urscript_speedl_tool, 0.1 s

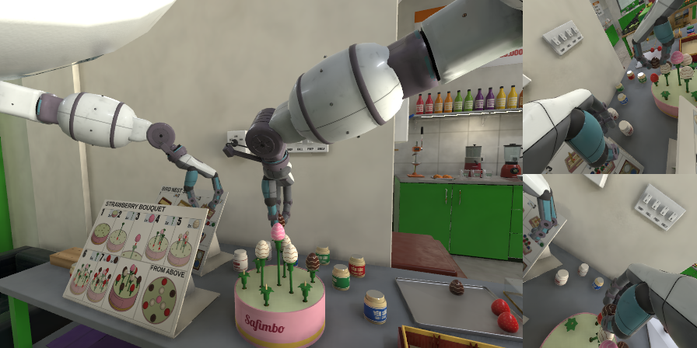R 39 183 663, -1 100 1, 39 -1 92, 22, tips 21 36 153, 34 76 155, 9 81 154. L -192 170 816, 0 100 0, -92 0 -40, 30, tips 21 -33 153, 34 -84 155, 9 -84 155. Base. Camera 417, 0 9 100, 100 2 0

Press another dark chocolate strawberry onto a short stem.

speedl(in_tool([0.142, -0.071, 0.121, -0.02, 0.01, 0.21]), a=5) # right
rq_move(240) # right
set_thumb([0.000, 0.000, 0.000]) # right
set_index([0.000, 0.000, 0.000]) # right
set_middle([0.000, 0.000, 0.000]) # right
speedl(in_tool([0.000, 0.000, 0.000, 0.00, 0.00, 0.00]), a=5) # left
rq_move(189) # left
set_thumb([0.000, 0.000, 0.000]) # left
set_index([0.000, 0.000, 0.000]) # left
set_middle([0.000, 0.000, 0.000]) # left
set_base([0.000, 0.000, 0.00])
